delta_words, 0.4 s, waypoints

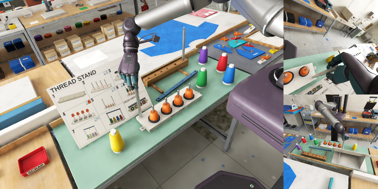R -81 469 624, 1 100 1, -24 1 -97, 7, tips 14 35 125, 24 58 125, 6 57 125, -10 41 57, -21 41 52. Base. Camera 690, -7 64 76, 99 11 0

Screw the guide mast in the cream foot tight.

R right 1 near 1 cw 55 tipleft 1 close 7t502516495i499494498m500494497r499501499l500500500 B500500500
